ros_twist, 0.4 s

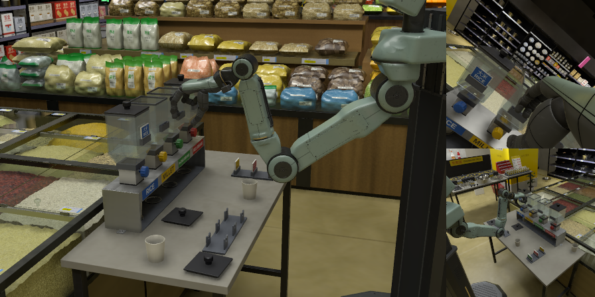R 675 -253 1046, 28 -22 -93, 78 -51 36, 44, tips 20 25 148, 30 88 150, 8 88 150, -13 48 80. Base. Camera 1031 1436 1512, -26 -91 -32, -96 28 -1

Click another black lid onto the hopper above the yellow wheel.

twist: {linear: {x: 0.031, y: 0.186, z: -0.134}, angular: {x: 0.09, y: 0.14, z: 0.07}}
gripper: {position: 0.044}
thumb: {thumb_x: 0.000, thumb_y: 0.000, thumb_z: 0.000}
index: {index_x: 0.000, index_y: 0.000, index_z: 0.000}
middle: {middle_x: 0.000, middle_y: 0.000, middle_z: 0.000}
ring: {ring_x: 0.000, ring_y: 0.000, ring_z: 0.000}
cmd_vel: {linear: {x: 0.000, y: 0.000}, angular: {z: 0.000}}
